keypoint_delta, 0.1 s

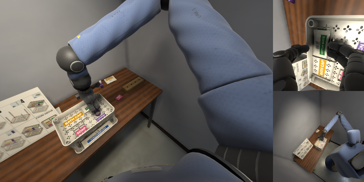R -298 524 392, -25 94 24, 66 35 -66, 55, tips 0 -39 165, 15 38 166, -15 38 166. Base. Head -15 47. Camera 709, 0 73 68, 100 0 0

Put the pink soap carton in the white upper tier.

R500500500496498504502501498t500500499i500500500m500500500 B500500500 E501500
